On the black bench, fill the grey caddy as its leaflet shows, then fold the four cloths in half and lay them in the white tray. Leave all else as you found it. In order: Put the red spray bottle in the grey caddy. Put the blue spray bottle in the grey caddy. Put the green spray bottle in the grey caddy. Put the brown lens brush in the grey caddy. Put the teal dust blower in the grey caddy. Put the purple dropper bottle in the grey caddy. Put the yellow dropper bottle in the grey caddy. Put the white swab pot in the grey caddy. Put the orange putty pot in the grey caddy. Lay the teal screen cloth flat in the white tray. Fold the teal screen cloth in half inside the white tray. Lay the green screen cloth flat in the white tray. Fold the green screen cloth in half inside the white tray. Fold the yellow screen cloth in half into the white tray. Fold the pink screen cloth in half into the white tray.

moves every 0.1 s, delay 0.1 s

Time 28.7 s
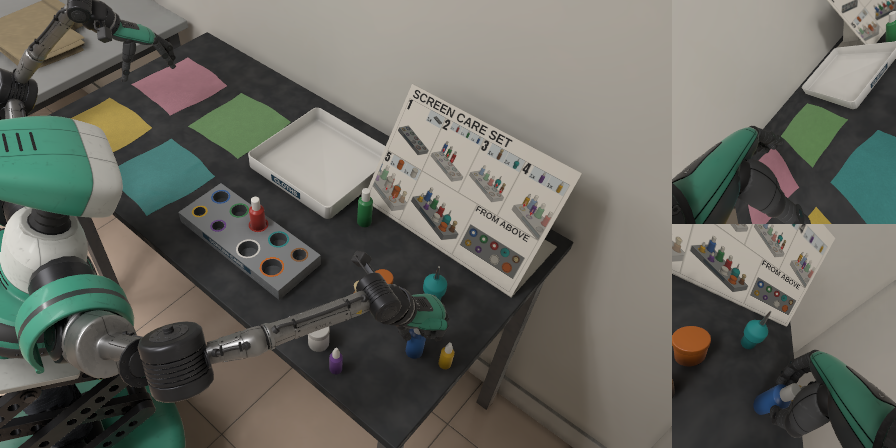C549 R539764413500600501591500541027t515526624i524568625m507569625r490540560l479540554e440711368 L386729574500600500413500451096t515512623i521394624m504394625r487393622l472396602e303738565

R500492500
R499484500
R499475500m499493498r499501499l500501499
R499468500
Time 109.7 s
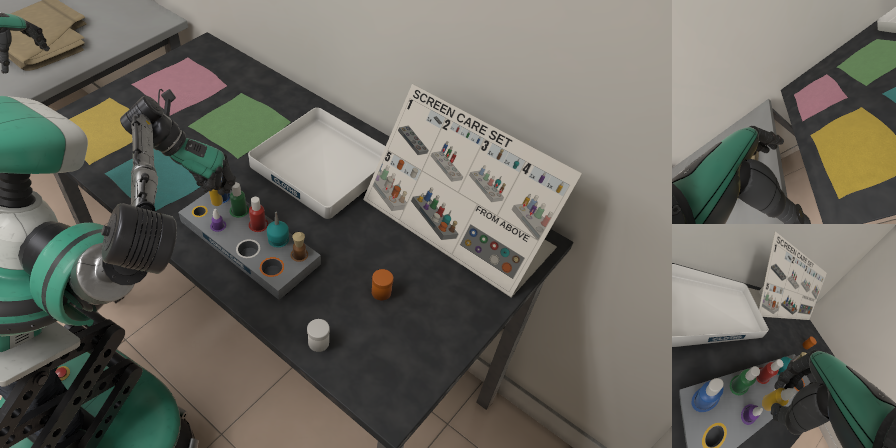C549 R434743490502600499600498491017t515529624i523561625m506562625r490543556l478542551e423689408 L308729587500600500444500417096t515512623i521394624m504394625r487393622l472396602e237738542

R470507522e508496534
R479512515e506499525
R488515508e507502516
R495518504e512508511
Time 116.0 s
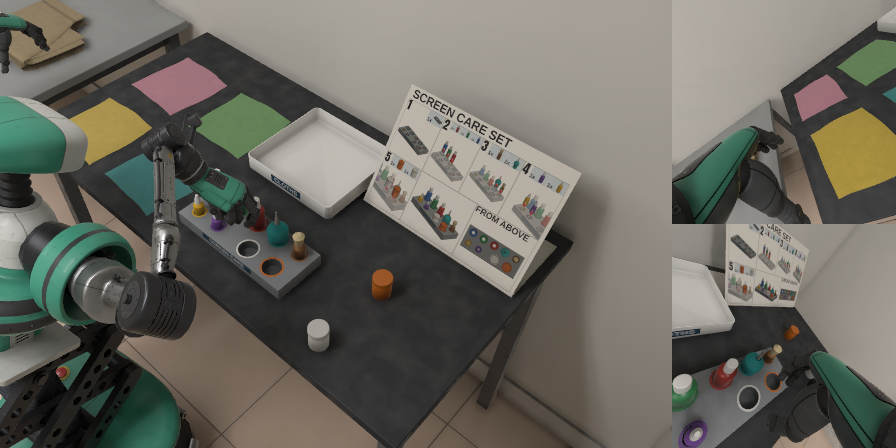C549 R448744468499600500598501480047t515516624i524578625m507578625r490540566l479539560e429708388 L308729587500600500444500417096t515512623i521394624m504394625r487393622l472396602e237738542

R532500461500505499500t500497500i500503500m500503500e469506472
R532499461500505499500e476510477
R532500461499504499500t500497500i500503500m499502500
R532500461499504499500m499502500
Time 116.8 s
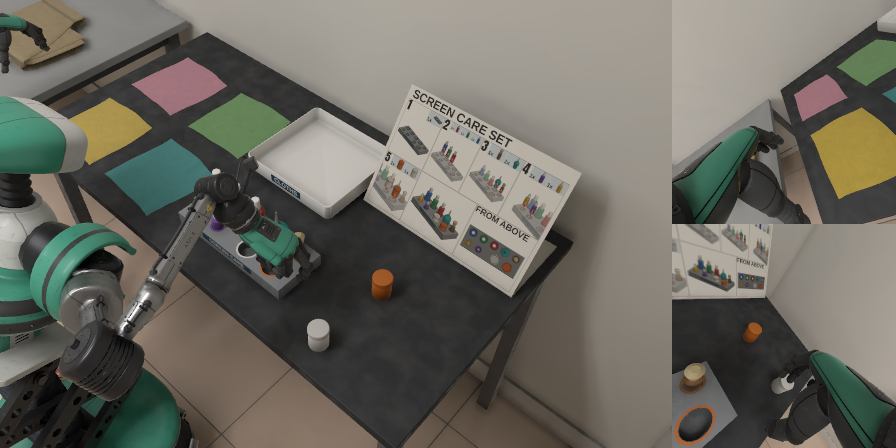C549 R474744438500600501595501470058t515510624i524583625m506584625r490540566l479539560e410716370 L308729587500600500444500417096t515512623i521394624m504394625r487393622l472396602e237738542

R531502463499504500500t500497500i500503500m500503500
R528504466500504499500
R519510477500503499500m500501500
R509517488
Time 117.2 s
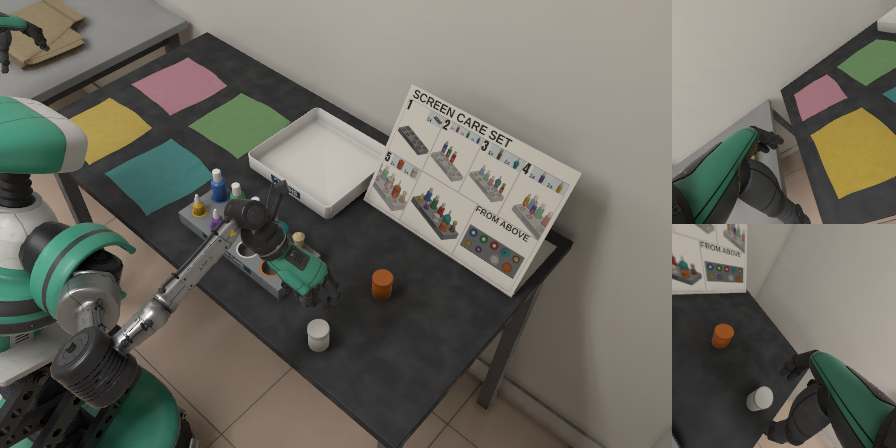C549 R488745421499600500593501464065t515507624i524587626m506587625r490540566l479539560e408717368 L308729587500600500444500417096t515512623i521394624m504394625r487393622l472396602e237738542

R503522496
R501524499
R500525500
R500524499
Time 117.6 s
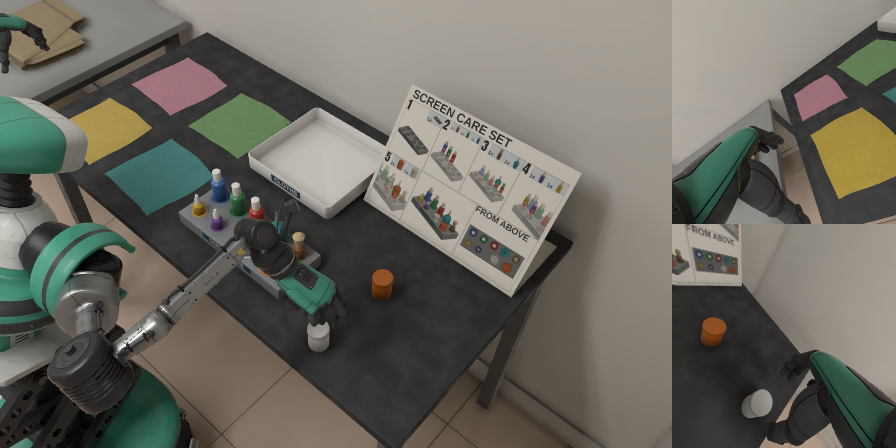C549 R491754418499600500593501463066t515507624i524587626m506587625r490540566l479539560e407719367 L308729587500600500444500417096t515512623i521394624m504394625r487393622l472396602e237738542

R500520499
R500514500
R500507500
R500502500
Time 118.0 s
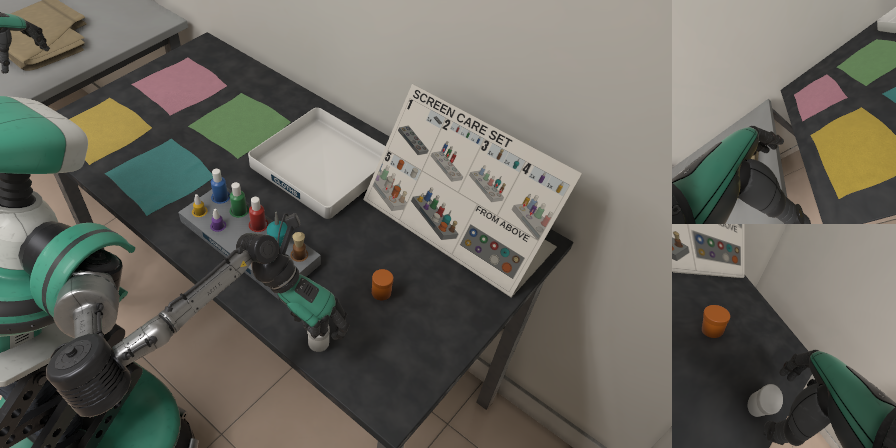C549 R491763418500600500593500463066t515506624i524587626m506587625r490540566l479539560e406720367 L308729587500600500444500417096t515512623i521394624m504394625r487393622l472396602e237738542

hold
hold
R500503500t500501500i500499500m500499500
R500506501t500503500i500498500m500497500
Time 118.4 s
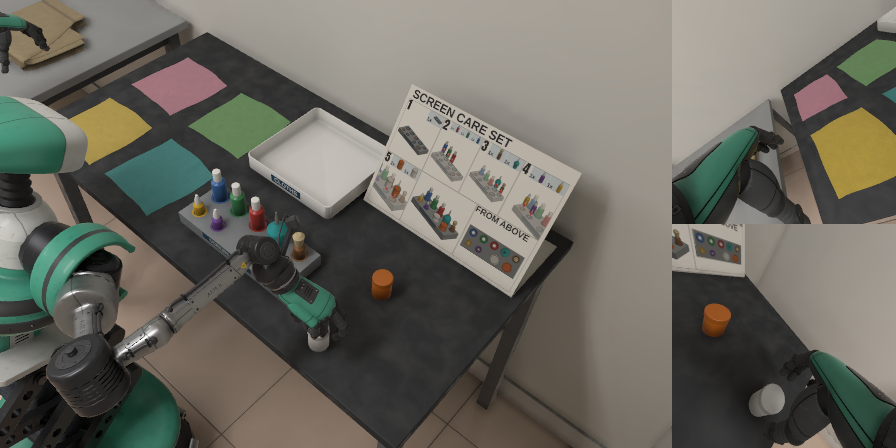C549 R491763418500600500593500462066t515507624i524587626m506587625r490540566l479539560e406720367 L308729587500600500444500417096t515512623i521394624m504394625r487393622l472396602e237738542

R501509502t500504500m500498500
R501511503t500508500i499496500m500496500r500500498l500500498
R500512502t500502500i500496500r500500501l501500500
R500511500t500504500i500498500m500497500r500500501
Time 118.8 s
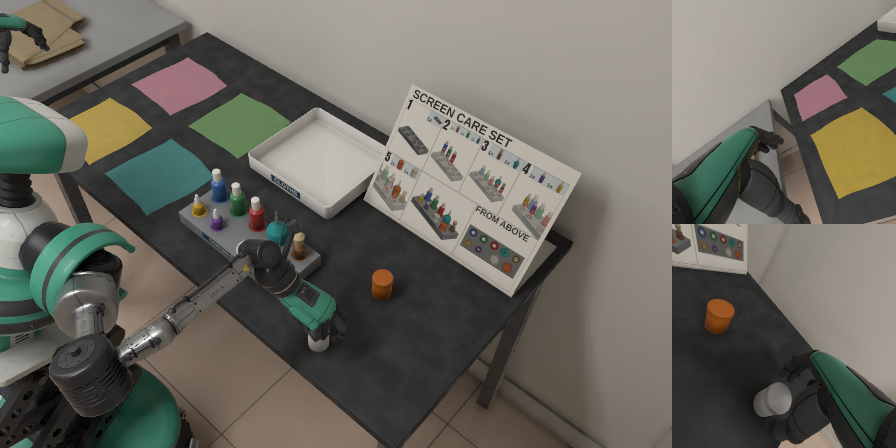C549 R491768419500600500593500463057t515512624i524584626m506584625r490540565l478539559e407720367 L308729587500600500444500417096t515512623i521394624m504394625r487393622l472396602e237738542

R500507500t500499500i500498500m500498500l500500501
R500505500t500503500
Rt500499500
hold
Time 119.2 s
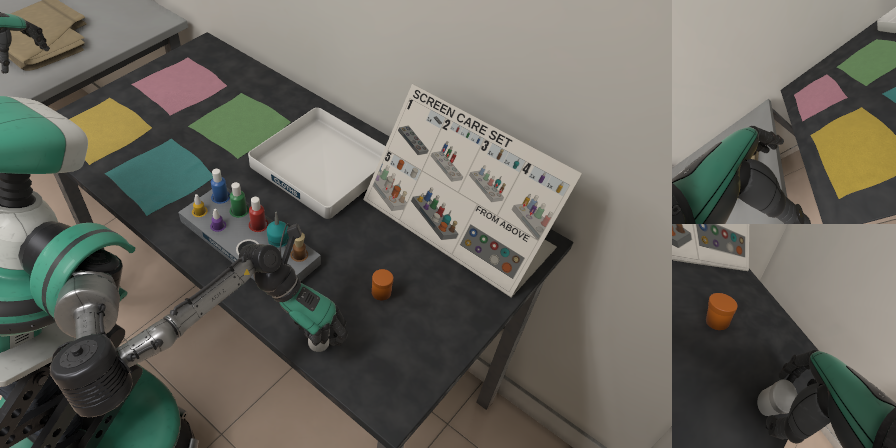C549 R491770419500600500593500463054t515513624i524582626m506582625r490540566l479539560e407720367 L308729587500600500444500417096t515512623i521394624m504394625r487393622l472396602e237738542

hold
Rt500505500i500495500m500495500
Rt500505500
Ri500495500m500495500
Rt500504500i500495500m500495500
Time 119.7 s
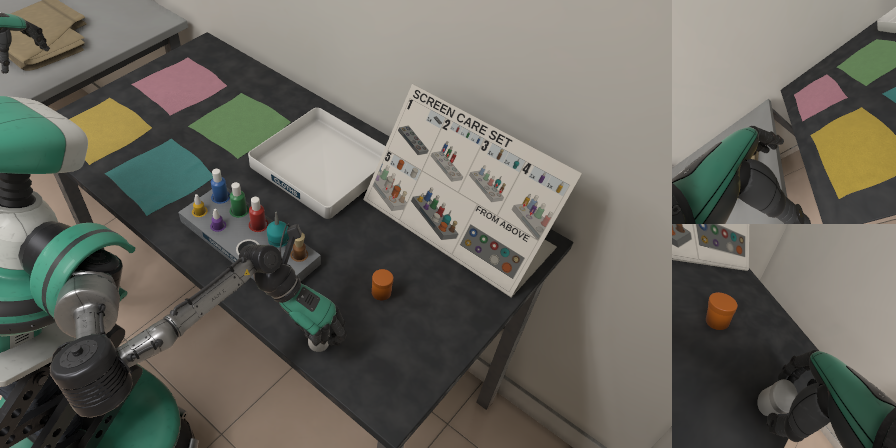C549 R491771419500600500593500462045t515517624i524577626m506577625r490540566l478539560e407720367 L308729587500600500444500417096t515512623i521394624m504394625r487393622l472396602e237738542

Rt500504500i500495500m500495500
Rt500504500i500495500m500495500
Rt500499500i500494500m500495500
Rt500503499i500498499m500499499
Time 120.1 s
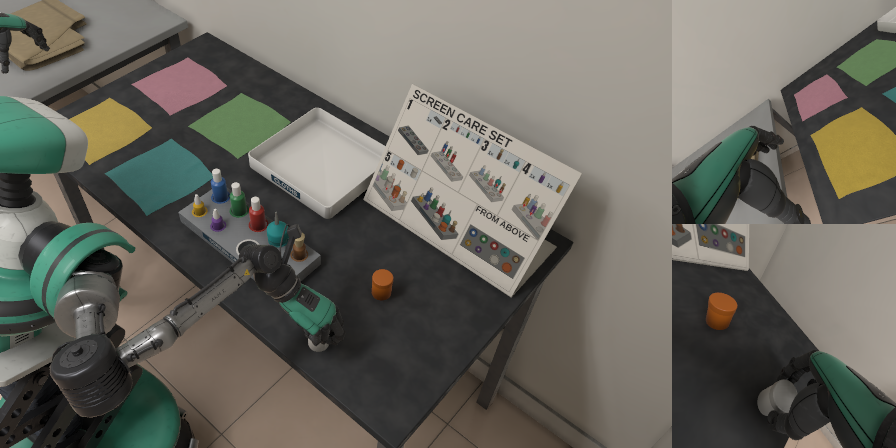C549 R491771419500600500593500462038t515519625i524572626m506572626r490540566l478539560e407720367 L308729587500600500444500417096t515512623i521394624m504394625r487393622l472396602e237738542

Rt501509498i500497499m500498499r500500498l501500498
R500500500t501516497i499496499m500496498r500500497
Rt501516497i499494499m500494498l501500497
Ri499492499m500493498r500500497
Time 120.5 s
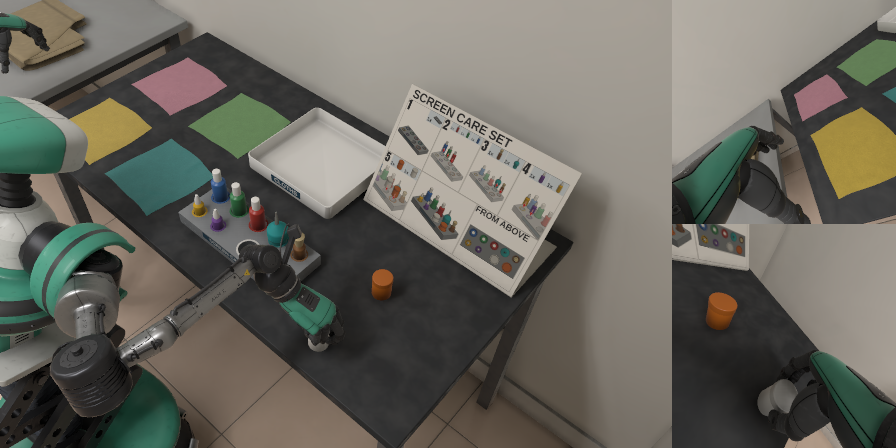C549 R491771419500600500593500462036t515520624i524572625m506572625r490540564l479539558e407720367 L308729587500600500444500417096t515512623i521394624m504394625r487393622l472396602e237738542

Rr500500497l500500497
Rr500500497
Rr500500497l500500498
R500497500r500500497l500501498
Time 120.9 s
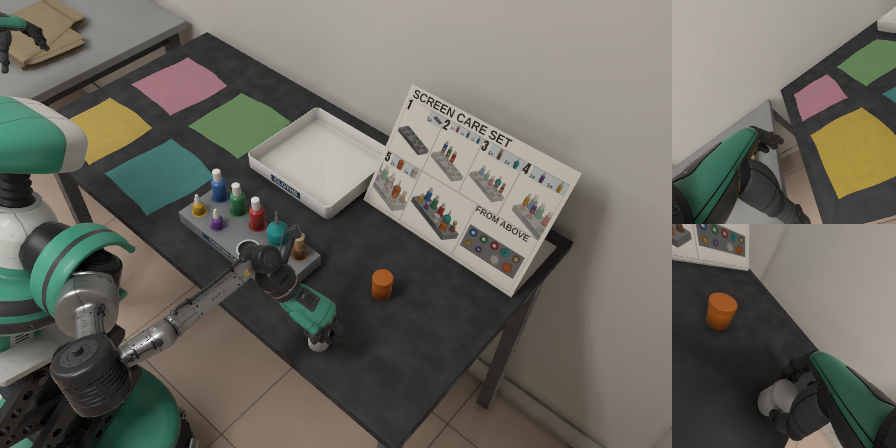C549 R491771419500600500593500462035t515521624i524571626m506572625r490540560l479539555e407720367 L308729587500600500444500417096t515512623i521394624m504394625r487393622l472396602e237738542

R500491500
R499483499r500501498l500501498
R499476499
R500472500
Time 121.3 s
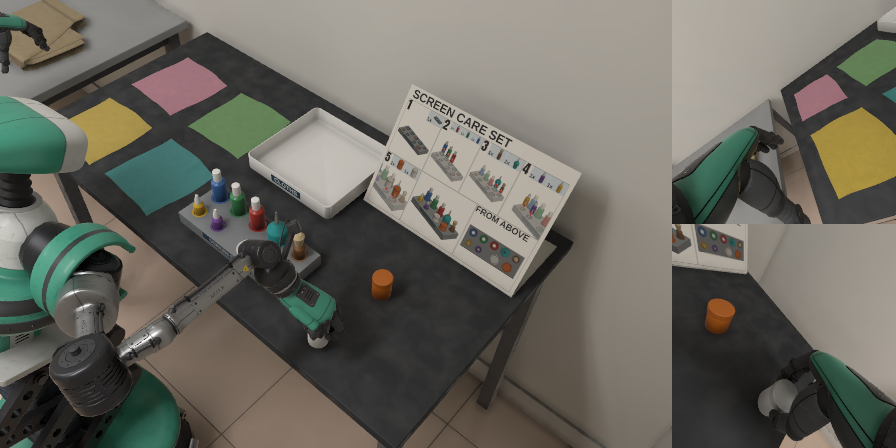C549 R491766419500600500593500462035t515521624i524571626m506572625r491541558l479541552e407720367 L308729587500600500444500417096t515512623i521394624m504394625r487393622l472396602e237738542

R500472501r499501499l500501499
R498474503
R494477507500501500500
R487483516500502500500t502514498i499492498r500502499
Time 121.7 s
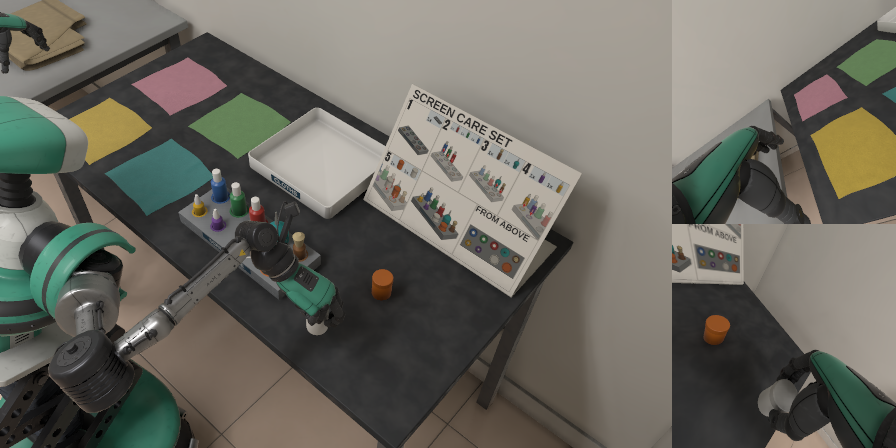C549 R491754420500600500593500462035t515521624i524571626m506572625r490542557l478542551e407718368 L308729587500600500444500417096t515512623i521394624m504394625r487393622l472396602e237738542

R479491528500503500500
R474497536500504500500
R472499538500504500500e519496510
R472499538500504500500
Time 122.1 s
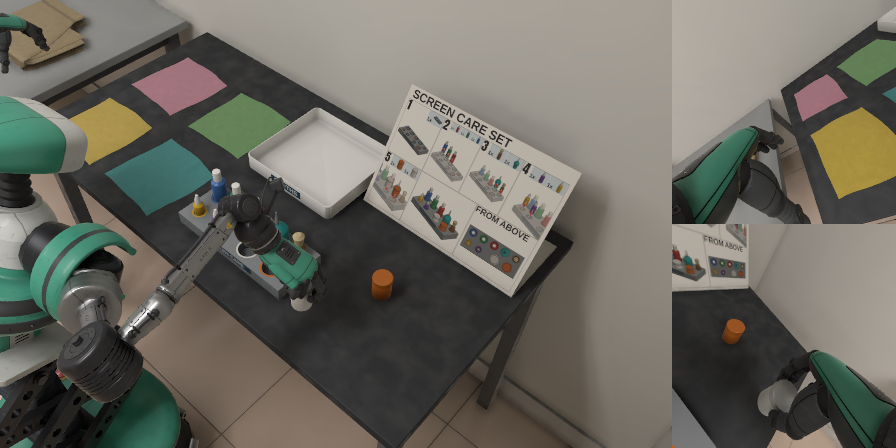C549 R481751432500600500591500458035t515521624i524571625m506571625r490543556l478542551e411716370 L308729587500600500444500417096t515512623i521394624m504394625r487393622l472396602e237738542

R472499538500504500500e519488517
R471500539500503500500e514478522
R471500540500503500500e508470527
R471499539500504500500e509471530
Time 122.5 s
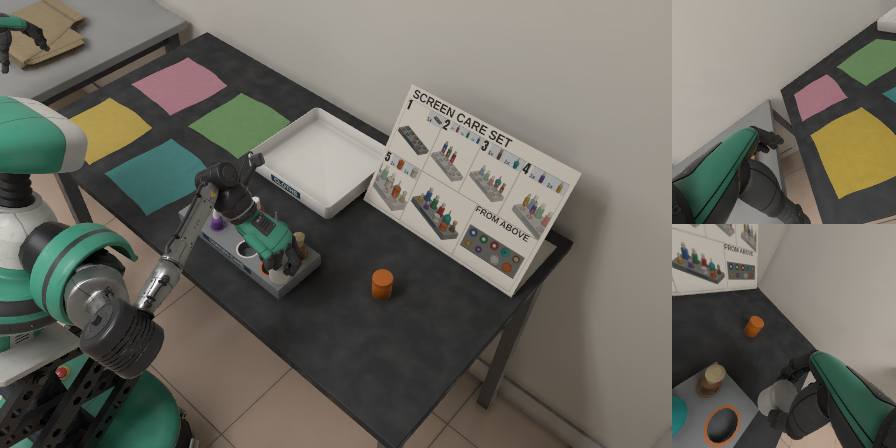C549 R469751448501600500588499453035t515521624i524571625m506571625r490543556l478542551e418710377 L308729587500600500444500417096t515512623i521394624m504394625r487393622l472396602e237738541

R471500539501504501500e512475533
R472500539501504501500
R472500539501504501500
R476504533e509484533
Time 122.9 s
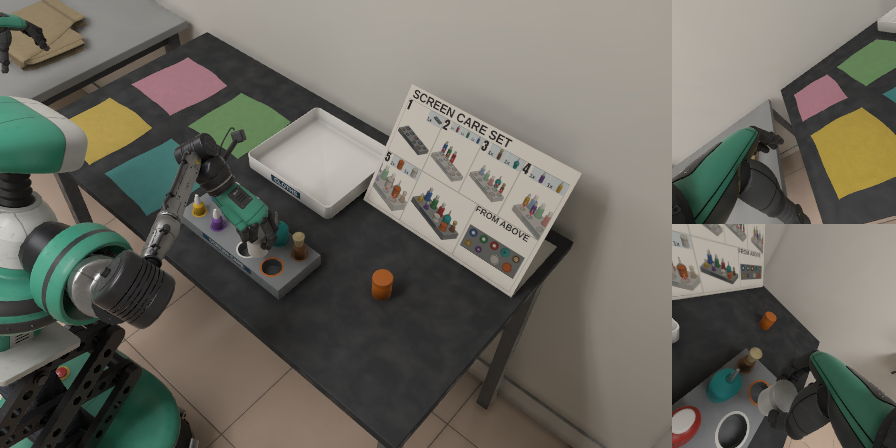C549 R457751465501600499585499447035t515521624i524571625m506571625r490543556l478542551e422699391 L308729587500600500444500417096t515512623i521394624m504394625r487393622l472396602e237738542

R484509522501501500500e508492523
R492514512501501500500e506497513
R497517505
R499517501
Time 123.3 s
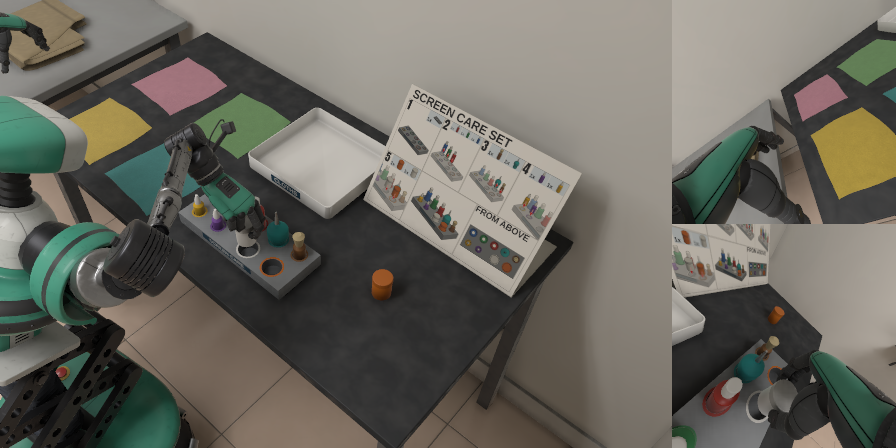C549 R451756473501600499584499445035t515521624i524571625m506571625r490543556l478542551e425693402 L308729587500600500444500417096t515512623i521394624m504394625r487393622l472396602e237738541

R500513500
R500509500
hold
hold
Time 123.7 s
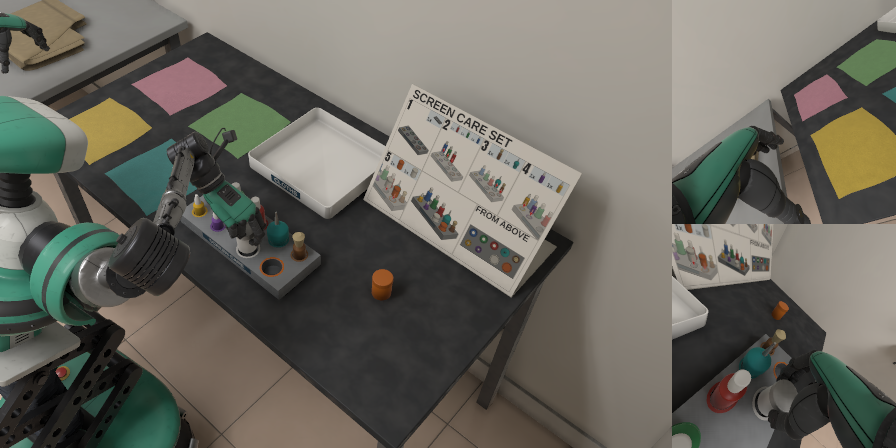C549 R451761473500600500584500445035t515521624i524571625m506571625r490543556l478542551e427694403 L308729587500600500444500417096t515512623i521394624m504394625r487393622l472396602e237738542

hold
R500500499501500501500
R501502498502500501500
R501503498503500501500
hold
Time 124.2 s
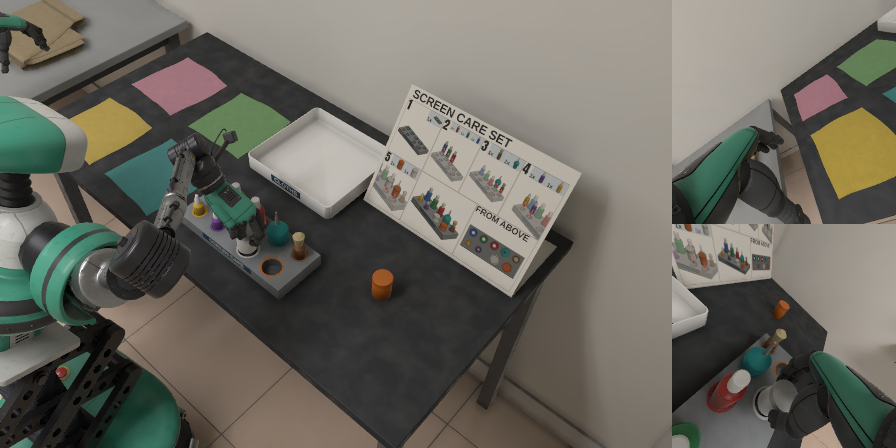C549 R451761473499600501584501445035t515521624i524571625m506571625r490543556l478542551e427695402 L308729587500600500444500417096t515512623i521394624m504394625r487393622l472396602e237738542

R500501499501500500500
hold
hold
R500499500
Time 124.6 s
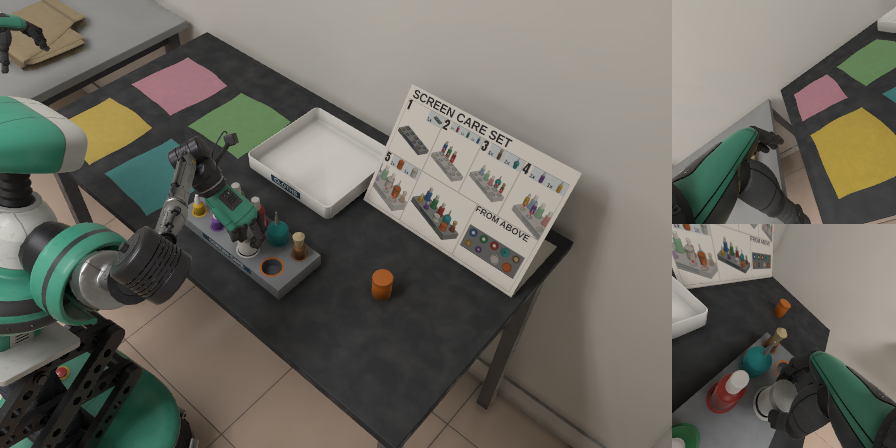C549 R451762473499600503584503445035t515521624i524571625m506571625r490543556l478542551e428696401 L308729587500600500444500417096t515512623i521394624m504394625r487393622l472396602e237738542

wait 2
R500500500
R500502500
R500503500
R500504500
R500505500
